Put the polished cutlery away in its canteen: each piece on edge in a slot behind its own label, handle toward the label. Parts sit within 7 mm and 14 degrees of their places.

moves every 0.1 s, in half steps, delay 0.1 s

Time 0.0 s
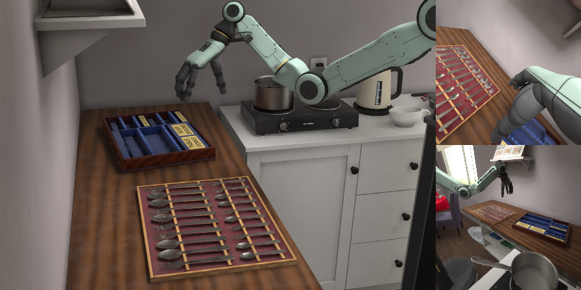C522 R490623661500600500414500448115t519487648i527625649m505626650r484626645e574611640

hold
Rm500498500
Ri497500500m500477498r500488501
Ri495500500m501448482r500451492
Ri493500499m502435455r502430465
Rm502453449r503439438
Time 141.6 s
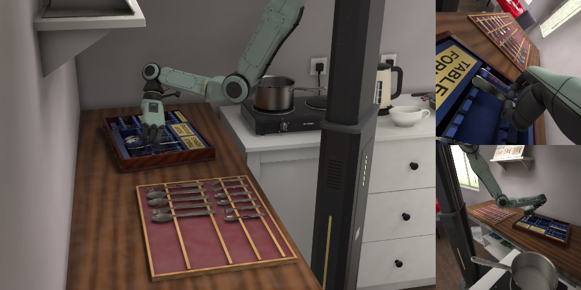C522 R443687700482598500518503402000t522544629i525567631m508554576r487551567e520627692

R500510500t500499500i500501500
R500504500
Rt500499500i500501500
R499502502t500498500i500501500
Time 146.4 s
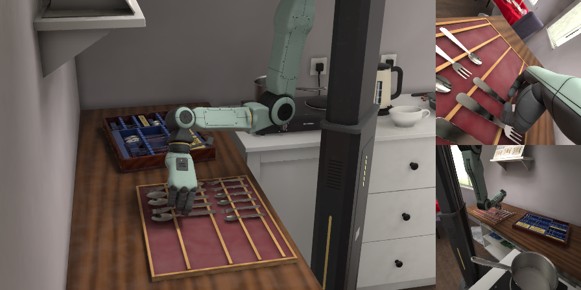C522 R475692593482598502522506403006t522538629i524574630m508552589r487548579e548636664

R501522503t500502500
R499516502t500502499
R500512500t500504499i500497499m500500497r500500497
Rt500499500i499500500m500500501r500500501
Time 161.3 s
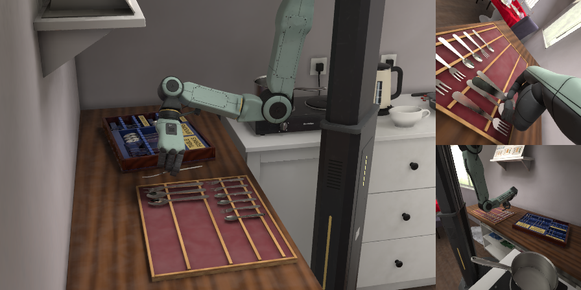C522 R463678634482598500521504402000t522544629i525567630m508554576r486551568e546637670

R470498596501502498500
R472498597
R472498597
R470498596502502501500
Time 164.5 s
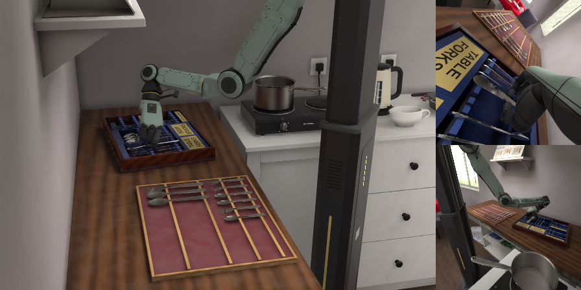C522 R440689707482598501517504402004t522540629i524572630m508554576r486551568e516624695

R497496505m500500507r501497507
R497494505i500499500m500499506r500499506
R498488504
R498484504r500500501
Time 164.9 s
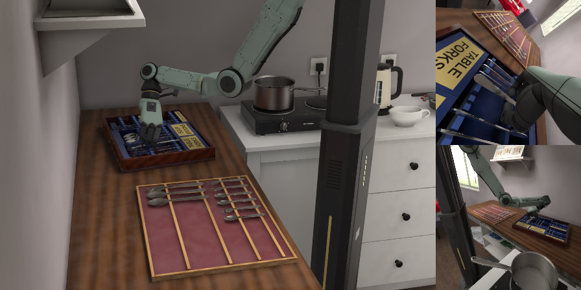C522 R440687708482598501517504402004t522539629i524573631m508553585r486549576e515624696

R501490503
Rt500501500m500500501r500500501
R501500498m500500503r500500502
Rr500500503
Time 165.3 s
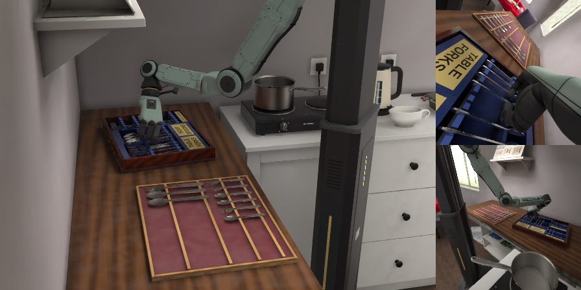C522 R440685709482598501517504402003t522540629i524572630m508552587r486549577e515624696

hold
R500496500m500500501
R503478493r500500501
R508464479i500501500
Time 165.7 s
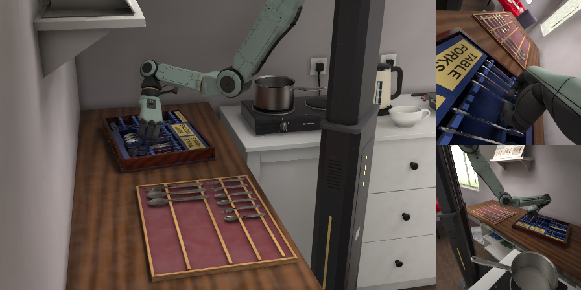C522 R440683708482598501517504402003t522540629i524572630m508552589r486549579e516624696

R517472446
R526488417
R532498405500498500500m500500501
R531502402500498500500t500499500
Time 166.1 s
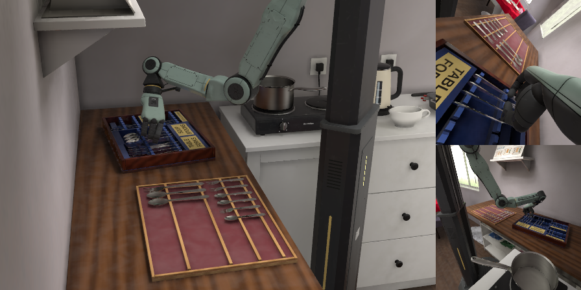C522 R445679692482598502518505402003t522540629i524573631m508552589r486549580e524629687

R531504402500498500500
R532502405
R532502405
R531504402498498499500
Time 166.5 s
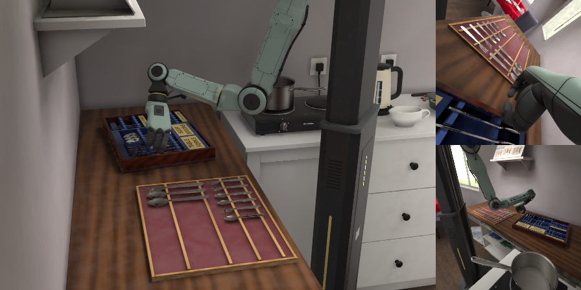C522 R452680670482598502519506402004t522539629i524573631m508552590r486549580e534634678

R531506402
R530506404500498500500
R530506404
R532504405t501499500i500501500
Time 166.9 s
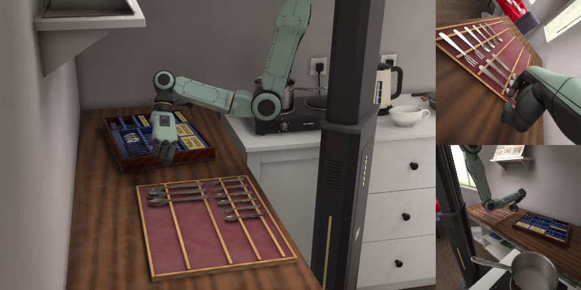C522 R459681649482598503520507402004t522539629i524573631m508552590r486549580e543636672

R532506405497498501500
R530508404t500499500
R529508405500498500500
R529512410
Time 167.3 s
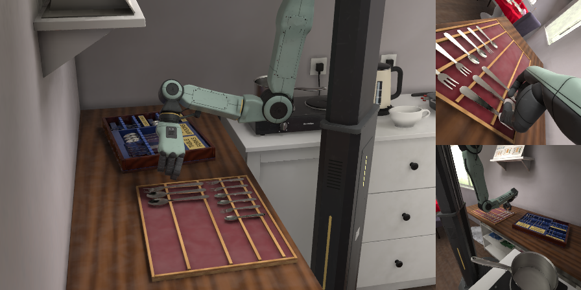C522 R465682630482598503521507402005t522539629i524574631m508552590r486549580e548637670

R523518429
R514524451
R507526477
R501522494
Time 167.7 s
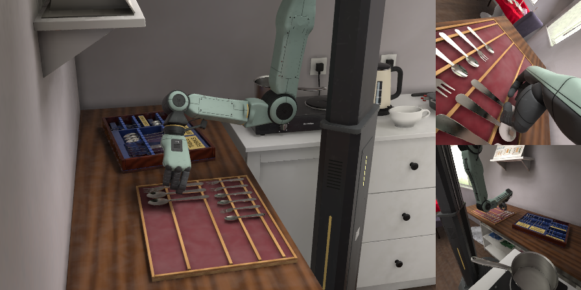C522 R470687616482598504521508403006t522538629i524574631m508552590r486549580e550637668

R498512499
R499504502
hold
hold
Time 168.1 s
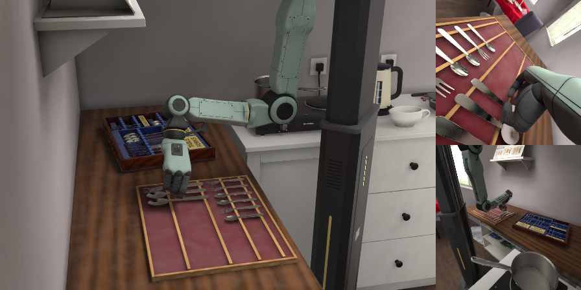C522 R470689616482598503521507403006t522538629i524574631m508552590r486549580e550637668

R499516502498498499500
R500532504t500501500
R499530502i500499500
R500522500499500502500t500502500i500498500
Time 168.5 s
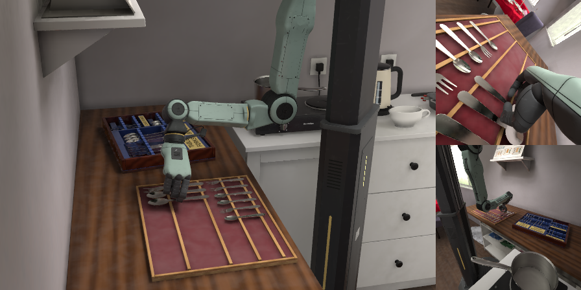C522 R470693616482598502522506403005t522539629i524574631m508552590r486549580e550637668

R500516500t500502499i500498499m500500499r500500499
R501512503t500501500i500499500m499500500r500499500
Rt500501499i500499499r500500499
Rt500502499i500497499m500500497r500500497
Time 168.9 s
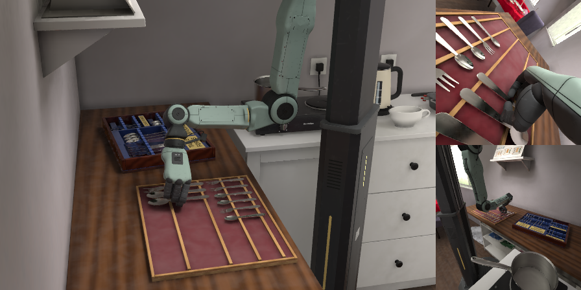C522 R470697616481598502522506403003t522541628i524573630m508552589r486548579e551637669

Rt500501500i500498500m500501500r500500501
Rt500503501i500496501r500500501
Rt500503501i500496501m500500502r500500502
Rt500500501i501495500
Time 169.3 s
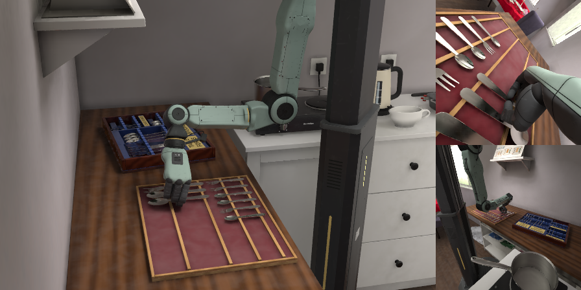C522 R470696616481598502522506403000t522543629i524570631m508553589r486548580e551637669

Rt500500499i500499499
Rt501503498i501498498m500500497r500500497
Rm500500496r500500496
Rt501505498i501496498
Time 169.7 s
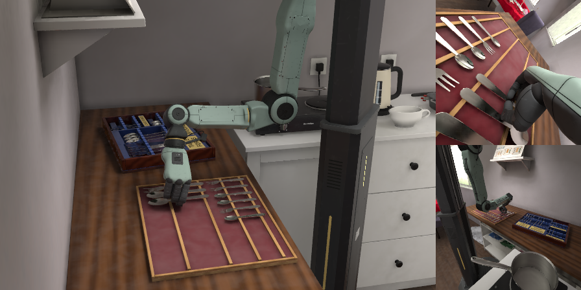C522 R470696616481598502522506403000t522543628i525569630m508552587r486548577e551637669

Rm500500496r500500497
Rm500500496r500500497
Rm500500496r500500497
Rm500500496r500501497
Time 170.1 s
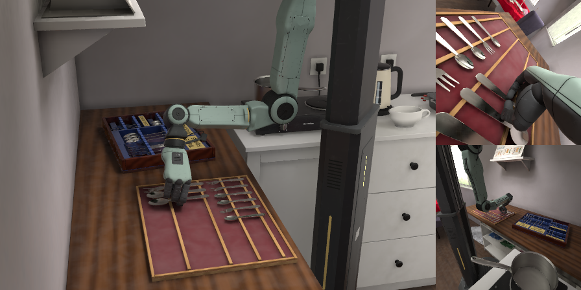C522 R470696616481598502522506403000t523543628i525568630m508552582r486548573e551637669

R500498500m500500496r500501497
R500496500
R500496500m500501497r500501497
R500494500
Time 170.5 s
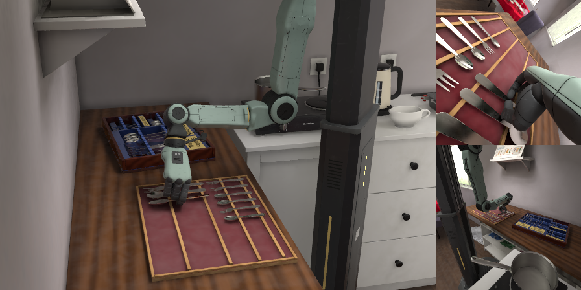C522 R470696616481598502522506403000t523544628i525567630m508553578r486550570e551637669

R500492500
R500488500m500501499r500502499
R500474500
R499458506
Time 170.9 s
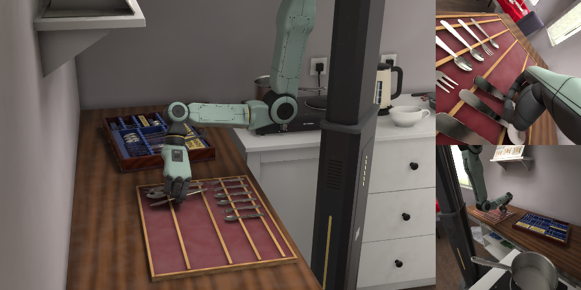C522 R470692616481598502522506403000t523544628i525567629m508554576r486552568e551637669

R492442527
R482436551500502500500
R473450576499502502500
R467472593499502502500
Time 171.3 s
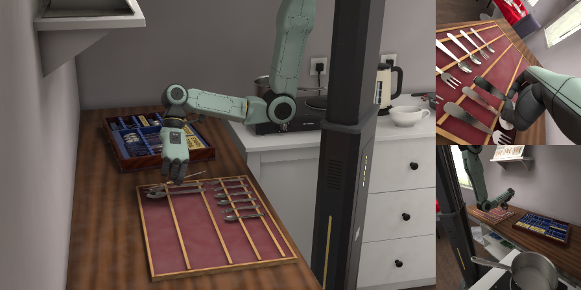C522 R466680627480598501521505402000t523544628i525567629m508554576r486552568e549637669

R465486601499502502500
R464494603501502503500
R466498604501504503500
R466498604501504503500
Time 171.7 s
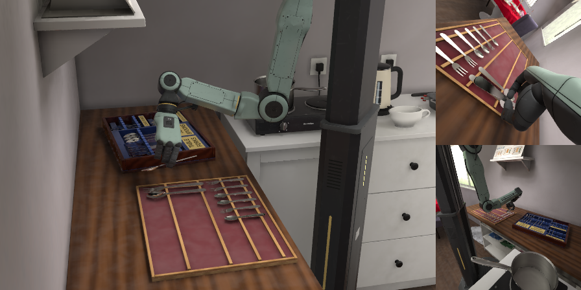C522 R459678649478598500519504402000t523544628i525567629m508554576r486552568e544636672

R464498603503502504500
R464498603503502504500
R464498603501502503500
R464496603501502503500
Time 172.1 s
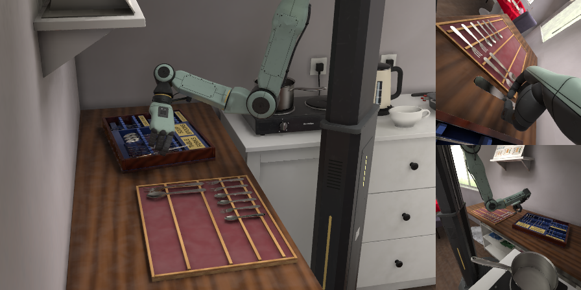C522 R451678672476597500518504402000t523544628i525567629m508554576r486552568e536634678

R466496604501504503500t501505498i500498500
R466498604503504504500
R464498603503502504500
R464498603501502503500
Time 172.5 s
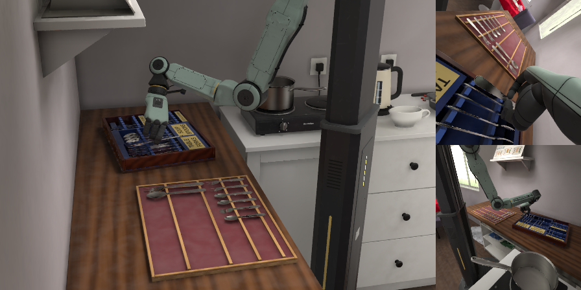C522 R443677695474596500516505401000t523544629i525567630m508554576r486552568e526630688

R464498603500502504500
R467498602502502505500
R467498602503504504500
R466498599501504503500
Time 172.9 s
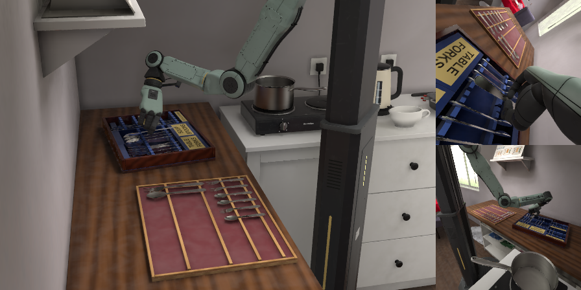C522 R436677717471596500514504401000t523544629i525567630m508554576r486552568e515622700

R468498595501502503500
R471500590501502503500
R477512567501502503500
R487522542
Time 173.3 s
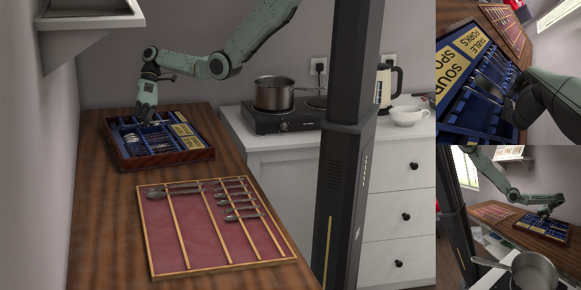C522 R429678736469595500512504401000t523544629i525567630m508554576r486552568e505610714

R493518519
R497506505
hold
hold
